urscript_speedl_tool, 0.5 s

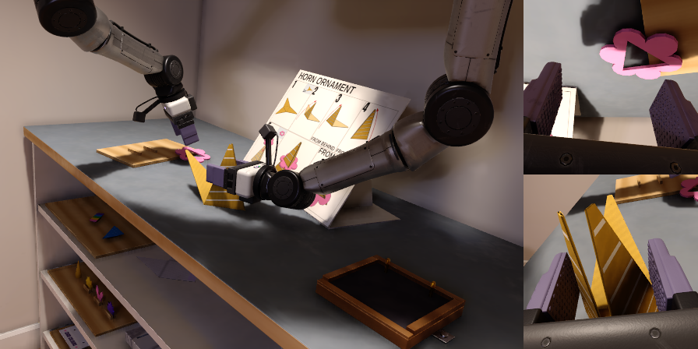R -49 311 970, -81 4 58, 58 1 81, 61. L -167 304 1226, 34 92 20, -41 -4 91, 79. Base. Camera 382, 3 31 95, 99 -11 0

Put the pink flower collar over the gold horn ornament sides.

speedl(in_tool([0.000, 0.000, 0.000, 0.00, 0.00, 0.00]), a=5) # right
rq_move(90) # right
speedl(in_tool([0.005, 0.052, 0.098, -0.26, 0.06, -0.18]), a=5) # left
rq_move(41) # left
set_base([0.000, 0.000, 0.000])
